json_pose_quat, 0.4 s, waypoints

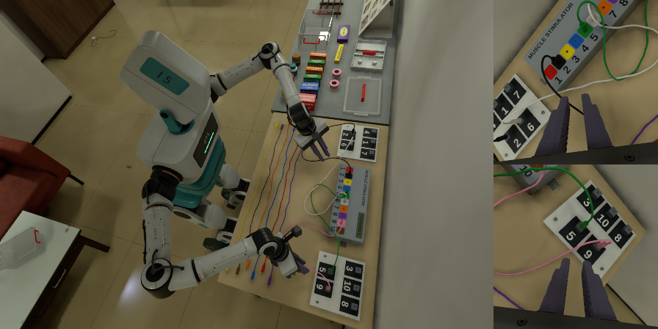R 571 -327 129, 43 0 -90, 55 -79 26, 20. L 577 125 145, 42 -6 -91, -63 -74 -24, 20. Base. Camera 594 -500 1129, -28 45 -85, 95 28 -17
{"right": {"position": [0.571, -0.327, 0.129], "rotation": [0.072, 0.923, 0.314, 0.209], "gripper": 0.020}, "left": {"position": [0.577, 0.125, 0.145], "rotation": [0.051, -0.908, 0.358, -0.209], "gripper": 0.020}, "base": [0.000, 0.000, 0.000]}

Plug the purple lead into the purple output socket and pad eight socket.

{"right": {"position": [0.514, -0.356, 0.145], "rotation": [0.136, 0.880, 0.452, 0.053]}, "left": {"position": [0.530, 0.220, 0.149], "rotation": [0.127, -0.861, 0.489, -0.055]}}
